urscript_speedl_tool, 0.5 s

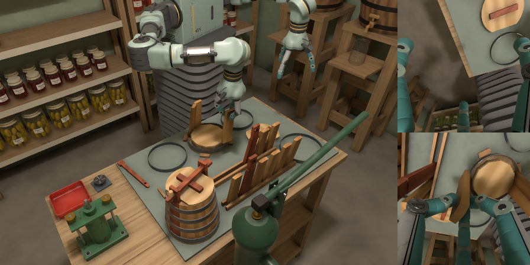R 82 630 838, -4 100 5, -46 -6 89, 9, tips 0 -17 146, 8 6 144, -8 6 144. L 342 580 1060, 0 100 0, -69 0 -73, 142, tips 0 82 147, 71 -41 147, -71 -41 147. Base. Camera 856, -3 65 76, 100 4 0

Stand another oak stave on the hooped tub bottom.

speedl(in_tool([-0.033, 0.208, 0.031, 0.01, -0.01, 0.45]), a=5) # right
rq_move(255) # right
set_thumb([0.000, 0.000, 0.000]) # right
set_index([0.000, 0.000, 0.000]) # right
set_middle([0.000, 0.000, 0.000]) # right
speedl(in_tool([0.000, 0.000, 0.000, 0.00, 0.00, 0.00]), a=5) # left
rq_move(0) # left
set_thumb([0.000, 0.000, 0.000]) # left
set_index([0.000, 0.000, 0.000]) # left
set_middle([0.000, 0.000, 0.000]) # left
set_base([0.000, 0.000, 0.000])
